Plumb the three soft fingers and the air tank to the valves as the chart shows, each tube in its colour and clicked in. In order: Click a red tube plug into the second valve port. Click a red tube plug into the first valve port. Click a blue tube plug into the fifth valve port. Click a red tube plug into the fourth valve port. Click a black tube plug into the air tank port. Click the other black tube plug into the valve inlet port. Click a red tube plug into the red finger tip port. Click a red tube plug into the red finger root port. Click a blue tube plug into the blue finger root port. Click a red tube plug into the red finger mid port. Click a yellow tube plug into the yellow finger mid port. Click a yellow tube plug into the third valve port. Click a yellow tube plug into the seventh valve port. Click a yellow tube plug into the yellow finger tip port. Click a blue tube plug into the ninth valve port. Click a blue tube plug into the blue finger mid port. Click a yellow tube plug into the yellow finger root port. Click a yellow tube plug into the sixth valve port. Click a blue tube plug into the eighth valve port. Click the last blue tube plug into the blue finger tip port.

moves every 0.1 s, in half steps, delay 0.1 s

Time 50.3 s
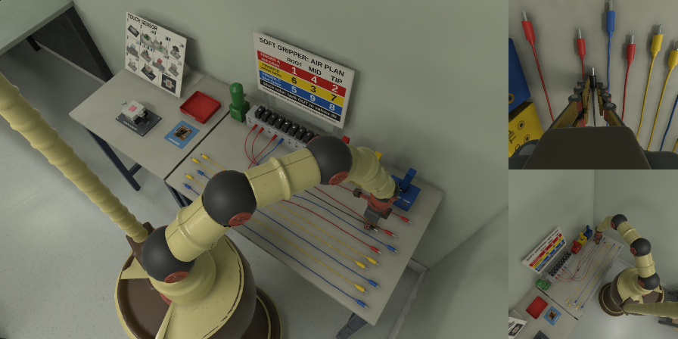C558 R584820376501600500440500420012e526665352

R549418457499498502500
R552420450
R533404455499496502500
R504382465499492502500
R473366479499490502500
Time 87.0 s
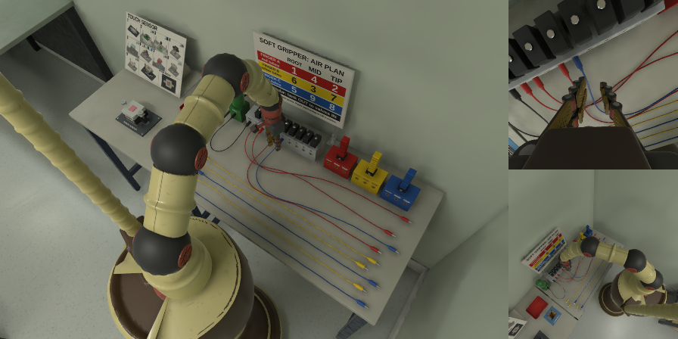C558 R503802460503600502547500412027e474648401

R610496416500534500500
R611496417498534499500
R610498416497532500500
R608498417497532500500
R608498417500532500500
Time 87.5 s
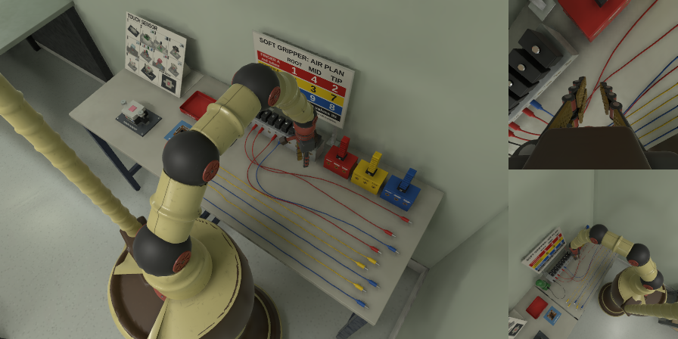C558 R531802438502600501519500402027e491647389

R610496419500534500500
R610496416498534499500
R610496416498532499500
R610498416498532499500
R611496417500532500500
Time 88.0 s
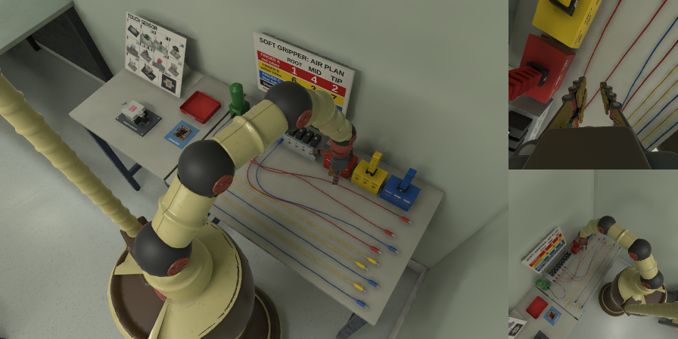C558 R559803417501600500490500401027e508649376

R610496419500532500500
R608496417498534499500
R608500417498534499500
R609502420500532497500
R605506428501530498500
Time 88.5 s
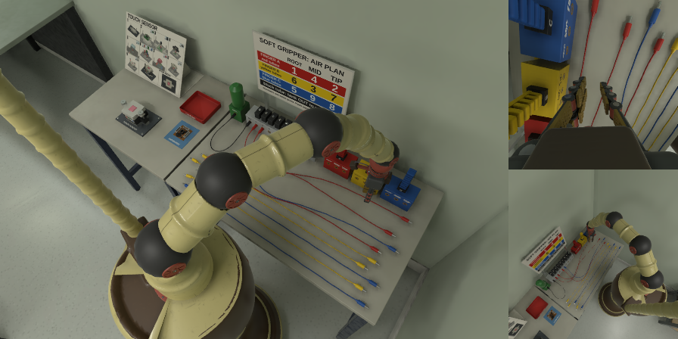C558 R587803396500600499461499408027e523656362

R597514442500528500500
R585522457498524499500
R567526474500518497500
R550522486500512497500
R531514494500508497500
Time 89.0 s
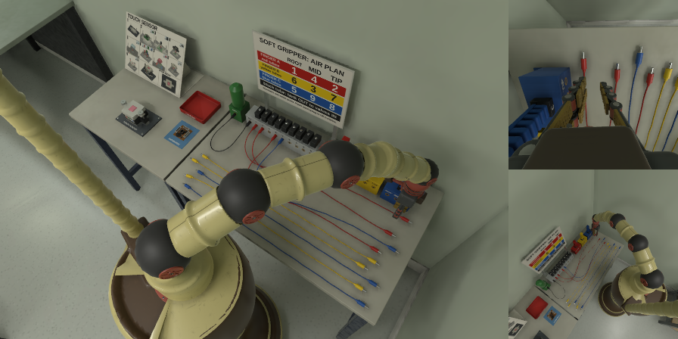C558 R611808382499600499441499419027e533672352

R515506497500506497500
R504500498
hold
hold
hold
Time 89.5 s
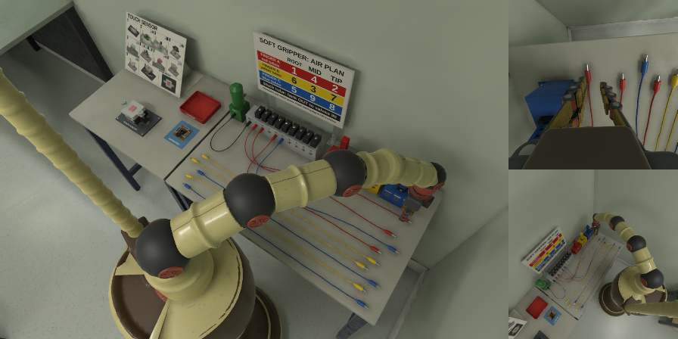C558 R616811381500600499437500422027e535678351

hold
hold
R495496503
hold
hold
hold
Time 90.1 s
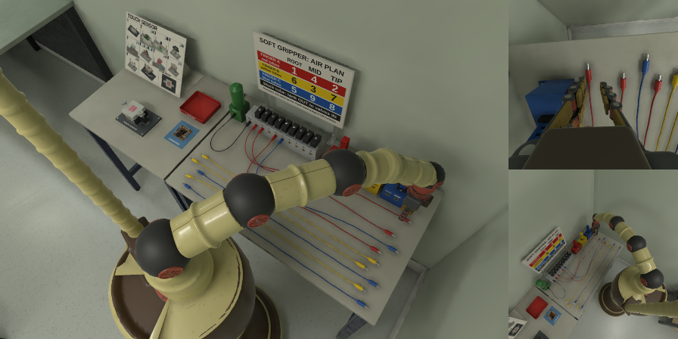C558 R616811381500600499437500422027e535678352

R500512503500498500494
R507528508502494501500
R507544508502494501500
R509542507501496498500
R502536504
